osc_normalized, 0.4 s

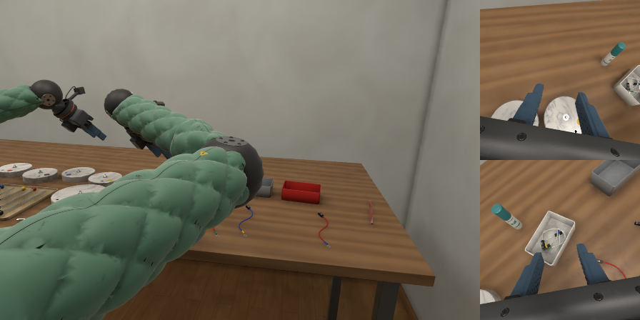R 801 427 137, 62 3 -78, 5 -100 0, 50. L 717 700 164, 71 6 -70, 9 -100 0, 48. Camera 235 -443 432, 69 66 -29, 70 -72 3

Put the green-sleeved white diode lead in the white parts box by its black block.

[-0.058, -0.051, 0.043, 0.000, 0.000, -0.001, 0.10, 0.003, -0.001, -0.002, 0.000, 0.000, -0.001, 0.12]
